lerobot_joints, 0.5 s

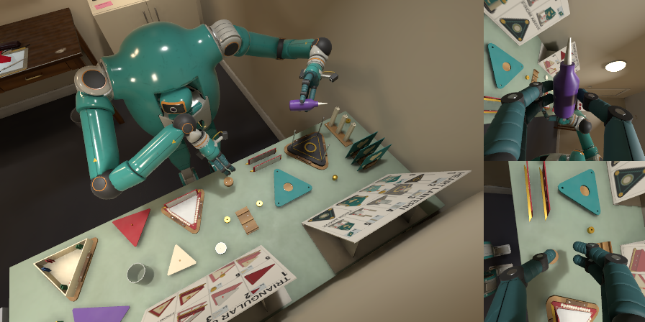R joints 70 33 -59 127 45 -89 99, 386 48 117, 38 37 -85, 92 -11 37, 26, tips 0 -22 146, 12 21 147, -12 21 147. L joints -4 58 40 121 -62 60 -50, 399 340 301, 63 -74 -24, 2 -29 96, 31, tips 0 26 145, 12 -22 147, -12 -23 147. Torso joints 465. Base. Camera 831 -95 886, -49 22 -85, 48 88 -5
{"right_j1.pos": 70.3, "right_j2.pos": 32.6, "right_j3.pos": -58.8, "right_j4.pos": 127.3, "right_j5.pos": 45.2, "right_j6.pos": -88.9, "right_j7.pos": 98.8, "right_grip.pos": 21, "right_thumb_x.pos": 0.0, "right_thumb_y.pos": -22.0, "right_thumb_z.pos": 145.6, "right_index_x.pos": 11.5, "right_index_y.pos": 21.1, "right_index_z.pos": 146.8, "right_middle_x.pos": -11.5, "right_middle_y.pos": 20.9, "right_middle_z.pos": 146.5, "left_j1.pos": -3.7, "left_j2.pos": 57.9, "left_j3.pos": 40.1, "left_j4.pos": 121.4, "left_j5.pos": -62.0, "left_j6.pos": 59.9, "left_j7.pos": -49.7, "left_grip.pos": 24, "left_thumb_x.pos": 0.0, "left_thumb_y.pos": 25.6, "left_thumb_z.pos": 145.2, "left_index_x.pos": 11.5, "left_index_y.pos": -21.9, "left_index_z.pos": 147.0, "left_middle_x.pos": -11.5, "left_middle_y.pos": -22.5, "left_middle_z.pos": 146.7, "t1.pos": 465.4, "forward.pos": 0.0, "left.pos": 0.0, "turn_left.pos": 0.0}

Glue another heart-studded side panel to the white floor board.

{"right_j1.pos": 84.2, "right_j2.pos": 4.4, "right_j3.pos": -71.4, "right_j4.pos": 107.0, "right_j5.pos": 39.8, "right_j6.pos": -104.0, "right_j7.pos": 110.6, "right_grip.pos": 21, "right_thumb_x.pos": 0.0, "right_thumb_y.pos": -22.1, "right_thumb_z.pos": 145.5, "right_index_x.pos": 11.5, "right_index_y.pos": 20.6, "right_index_z.pos": 146.7, "right_middle_x.pos": -11.5, "right_middle_y.pos": 21.0, "right_middle_z.pos": 146.5, "left_j1.pos": -3.7, "left_j2.pos": 57.8, "left_j3.pos": 40.1, "left_j4.pos": 121.3, "left_j5.pos": -61.9, "left_j6.pos": 59.9, "left_j7.pos": -49.7, "left_grip.pos": 13, "left_thumb_x.pos": 0.0, "left_thumb_y.pos": 14.3, "left_thumb_z.pos": 142.4, "left_index_x.pos": 11.5, "left_index_y.pos": -12.0, "left_index_z.pos": 144.1, "left_middle_x.pos": -11.5, "left_middle_y.pos": -14.4, "left_middle_z.pos": 144.7, "t1.pos": 465.5, "forward.pos": 0.2, "left.pos": 0.1, "turn_left.pos": 0.0}
